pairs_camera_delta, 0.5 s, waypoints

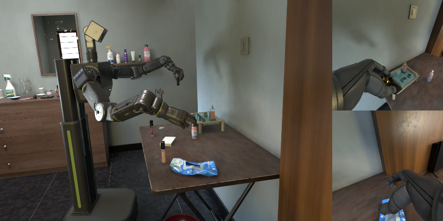R 89 50 1030, 50 49 71, 79 8 -61, 49, tips 13 8 104, 20 70 105, 5 70 105, -9 34 55, -19 34 49. L 88 -224 1781, -1 91 -42, -99 4 10, 14, tips 14 -24 105, 20 -50 106, 5 -50 106, -9 -36 47, -18 -35 43. Base. Camera 1252, -6 -97 -22

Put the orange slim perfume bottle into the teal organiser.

R: position x=-156 y=+89 z=+86 rotation rx=+0.6 ry=+29.5 rz=+8.4 grip=+1 thumb thumb_x=+0 thumb_y=+0 thumb_z=+0 index index_x=+0 index_y=+0 index_z=+0 middle middle_x=+0 middle_y=+0 middle_z=+0 ring ring_x=+0 ring_y=+0 ring_z=-1 little little_x=+0 little_y=+0 little_z=+0 | L: position x=+0 y=+0 z=+0 rotation rx=-0.1 ry=+0.0 rz=+0.0 grip=-14 thumb thumb_x=+3 thumb_y=-21 thumb_z=-7 index index_x=-3 index_y=+12 index_z=-4 middle middle_x=+0 middle_y=+8 middle_z=-3 ring ring_x=+0 ring_y=+1 ring_z=+0 little little_x=+1 little_y=+1 little_z=+1
